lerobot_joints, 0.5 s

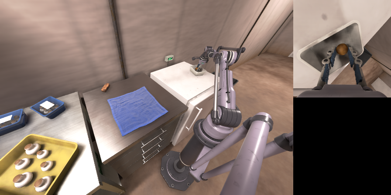R joints 60 62 104 0 67 -92, 373 -650 30, 20 -34 -92, 48 -78 40, 35. Camera 59 422 521, 52 -51 -69, -70 -72 0
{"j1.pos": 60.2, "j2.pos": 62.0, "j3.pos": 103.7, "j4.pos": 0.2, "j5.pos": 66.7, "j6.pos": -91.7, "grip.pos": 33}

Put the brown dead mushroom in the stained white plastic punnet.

{"j1.pos": 60.2, "j2.pos": 62.4, "j3.pos": 104.3, "j4.pos": 0.1, "j5.pos": 66.8, "j6.pos": -91.7, "grip.pos": 30}
